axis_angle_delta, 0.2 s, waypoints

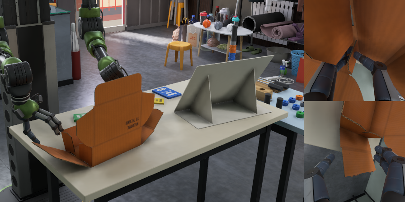R 508 -211 899, 45 39 -80, 71 38 59, 97, tips 0 -58 145, 12 56 146, -12 56 147. L 554 120 843, 55 -29 -78, 11 96 -27, 0, tips 0 5 143, 12 -8 147, -12 -8 147. Base. Camera 1690 -741 1555, -71 60 -38, 63 77 3

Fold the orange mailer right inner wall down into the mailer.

right position: 3.5 -6.5 -0.6; rotation: -0.39 0.16 0.91 14.3; gripper: 9.6; thumb: 0.0 0.0 0.0; index: 0.0 0.0 0.0; middle: 0.0 0.0 0.0
left position: 0.0 0.0 -0.3; rotation: -0.09 1.00 -0.01 0.4; thumb: 0.0 -1.3 -0.5; index: 0.0 2.5 -1.5; middle: 0.0 2.3 -1.2
